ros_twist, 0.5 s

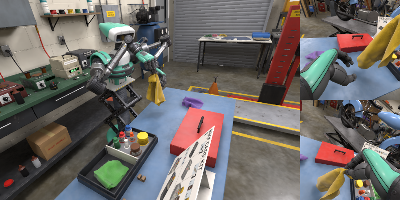R 535 -216 347, 20 13 -97, 96 -21 17, 0, tips 14 40 125, 23 50 126, 5 45 123, -10 43 56, -22 42 51. L 470 -67 189, 10 -69 -72, -99 -12 -2, 28, tips 15 -25 125, 23 -69 125, 7 -69 125, -10 -40 67, -21 -39 60. Base. Camera 1037 -955 663, -51 70 -49, 82 56 -5

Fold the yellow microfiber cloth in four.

right_twist: {linear: {x: 0.009, y: 0.006, z: -0.001}, angular: {x: 0.00, y: 0.01, z: -0.17}}
right_gripper: {position: 0.000}
right_thumb: {thumb_x: 0.000, thumb_y: 0.000, thumb_z: 0.000}
right_index: {index_x: 0.000, index_y: 0.000, index_z: 0.000}
right_middle: {middle_x: 0.000, middle_y: 0.000, middle_z: 0.000}
right_ring: {ring_x: 0.000, ring_y: 0.000, ring_z: 0.000}
right_little: {little_x: 0.000, little_y: 0.000, little_z: 0.000}
left_twist: {linear: {x: -0.024, y: -0.037, z: 0.012}, angular: {x: -0.13, y: -0.02, z: 0.37}}
left_gripper: {position: 0.028}
left_thumb: {thumb_x: 0.000, thumb_y: 0.000, thumb_z: 0.000}
left_index: {index_x: 0.000, index_y: 0.000, index_z: 0.000}
left_middle: {middle_x: 0.000, middle_y: 0.000, middle_z: 0.000}
left_ring: {ring_x: 0.000, ring_y: 0.000, ring_z: 0.000}
left_little: {little_x: 0.000, little_y: 0.000, little_z: 0.000}
cmd_vel: {linear: {x: 0.000, y: 0.000}, angular: {z: 0.000}}
